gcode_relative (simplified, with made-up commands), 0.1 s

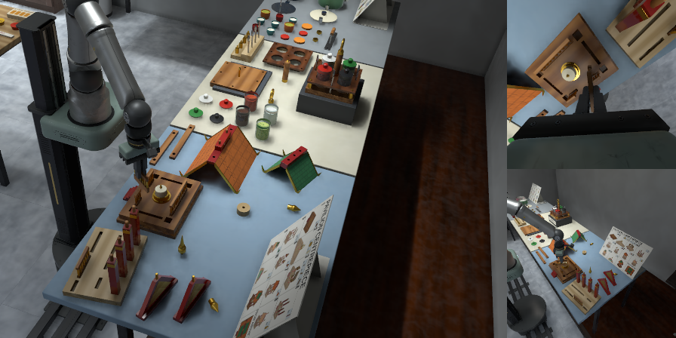R 388 -283 1036, 0 0 -100, -54 -84 0, 7. Base. Camera 990 -1351 2149, -17 73 -66, 95 31 10

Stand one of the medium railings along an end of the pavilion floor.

G91 G1 X4.5 Y15.5 Z3.9 A-0.1 B0.0 C4.0 S0.0
